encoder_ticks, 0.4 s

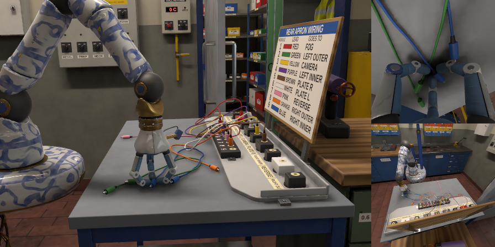R joints 0 29 -21 116 16 39 49, 452 -118 850, -1 1 -100, 18 -98 -1, 16, tips 0 -15 131, 15 7 133, -15 7 132. Torso joints 493. Base. Camera 512 -970 1203, 3 97 -22, 100 -4 -3
2046,2373,1814,3362,2228,2493,2607,16,0,-15,131,15,7,133,-15,7,132,493,0,0,2048

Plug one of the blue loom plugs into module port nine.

2046,2374,1814,3363,2228,2491,2607,25,0,-21,133,17,10,133,-18,11,132,493,0,0,2048
